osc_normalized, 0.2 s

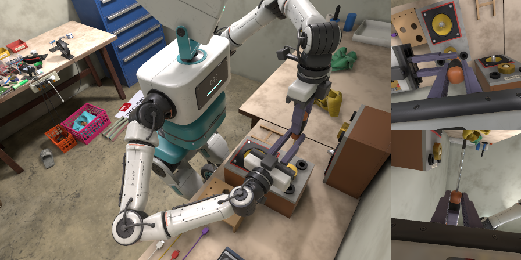R 449 -46 286, 17 98 8, -99 17 0, 26. L 450 -40 326, 0 0 -100, 17 99 0, 29. Base. Camera 533 -577 853, -46 52 -72, 82 55 -12

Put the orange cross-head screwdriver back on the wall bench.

[0.000, 0.000, 0.002, 0.000, 0.000, 0.000, 0.81, 0.000, 0.000, 0.000, 0.000, 0.000, 0.000, 0.38, 0.000, 0.000, 0.000]
